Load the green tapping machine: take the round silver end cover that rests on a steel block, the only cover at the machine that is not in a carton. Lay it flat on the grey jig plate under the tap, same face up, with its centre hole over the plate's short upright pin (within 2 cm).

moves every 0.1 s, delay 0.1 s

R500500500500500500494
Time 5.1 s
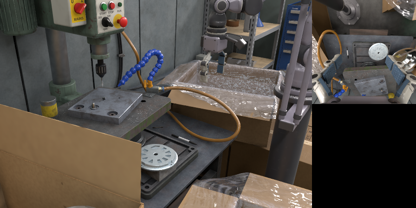C525 R550583493500600500440500420106

R496507501498500500500
R489517503494500500490
R481528505490499501500
R476536506487498502494
R473541507486498503500
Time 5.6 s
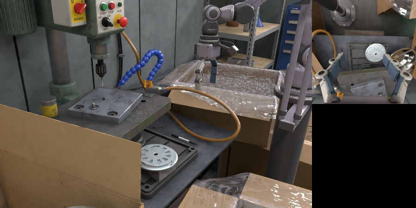C525 R544593494499599489441490420092

R473541508485499503495
R473541508485499503500
R474541509485498503500
R474542509485498503500
R474542509485499504500
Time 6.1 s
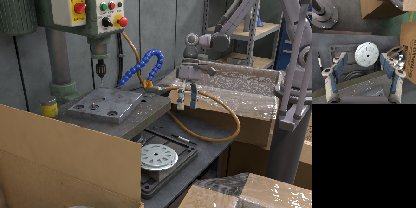C525 R529616499494592461444464425083

R475542509485499504500
R476542510486498503500
R477540509487499503500
R481536508487499504500
R485530507489499504500
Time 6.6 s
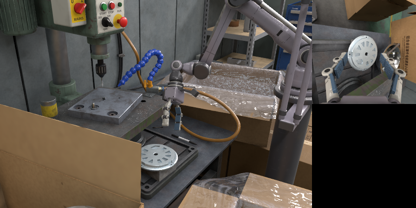C525 R516639504489577437450441437083

R488524505492499503500
R492515503496500501500
R497506502499500500500
R499501501500500500500
R500500500
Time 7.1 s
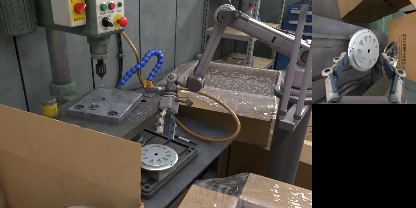C525 R512648506487569429453433443083

R500500500500500500497
R500507500500501501497
R500517501500502501497
R499522497
R497522490
R497520486
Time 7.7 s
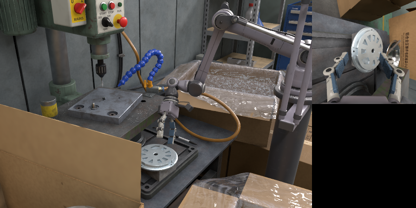C525 R512654506485569429452432444080

R497516486
R498511488
R499507491
R499504495
R499502499
